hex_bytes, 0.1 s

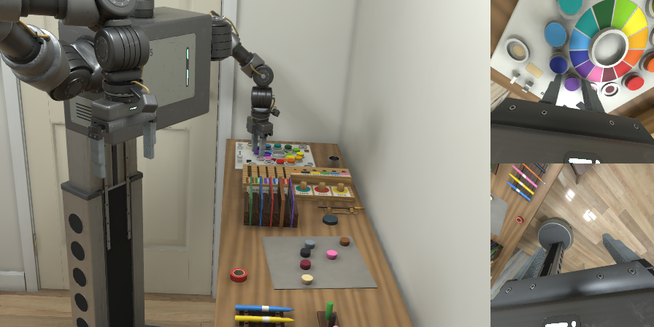R -198 427 990, 0 100 0, -59 0 -81, 110. L 90 806 2026, 0 100 0, 52 0 -85, 40. Base. Camera 833, 2 39 92, 100 -5 0

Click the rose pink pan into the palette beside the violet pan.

8008008008008008000007FD8077A0800800800A3D800800800
